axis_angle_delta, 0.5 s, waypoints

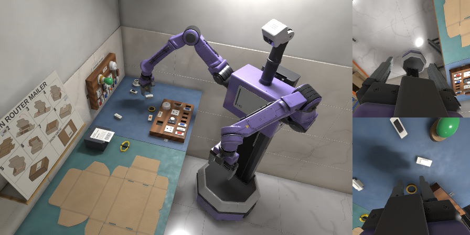R 336 -636 98, 0 -5 -100, -100 4 0, 44. L 554 141 273, 0 0 -100, 0 -100 0, 94. Base. Camera 1171 415 1162, -54 -48 -69, -72 69 7

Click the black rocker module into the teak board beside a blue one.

right position: 0.2 -13.5 -1.2; rotation: 0.13 0.00 0.99 21.9
left position: 0.0 0.0 0.0
base: 0.0 0.0 0.0
